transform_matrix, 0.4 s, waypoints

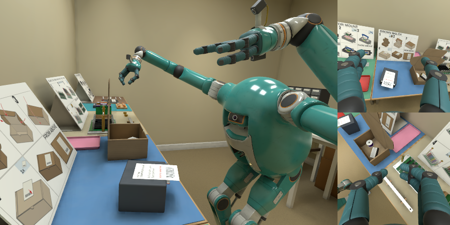R 618 -357 270, 42 51 -76, 75 -66 -3, 26, tips 0 -22 145, 12 21 146, -12 21 147. L 536 311 380, 93 -21 -30, -17 -97 15, 124, tips 0 71 146, 12 -70 147, -12 -70 147. Base. Camera 775 679 325, -37 -91 -20, -93 36 7
right matrix: 0.510 0.753 0.416 0.618 0.558 -0.658 0.506 -0.357 0.655 -0.026 -0.756 0.270; gripper: 0.026; thumb: 0.000 -0.022 0.145; index: 0.012 0.021 0.146; middle: -0.012 0.021 0.147
left matrix: 0.324 -0.173 0.930 0.536 0.092 -0.973 -0.213 0.311 0.942 0.154 -0.299 0.380; gripper: 0.124; thumb: 0.000 0.071 0.146; index: 0.012 -0.070 0.147; middle: -0.012 -0.070 0.147
base: 0.000 0.000 0.000

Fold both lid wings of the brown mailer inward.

right matrix: 0.415 0.836 0.359 0.668 0.612 -0.549 0.570 -0.301 0.673 -0.017 -0.739 0.241
left matrix: 0.372 -0.342 0.863 0.580 -0.043 -0.935 -0.352 0.279 0.927 0.093 -0.362 0.358; gripper: 0.092; thumb: 0.000 0.057 0.146; index: 0.012 -0.051 0.147; middle: -0.012 -0.051 0.147
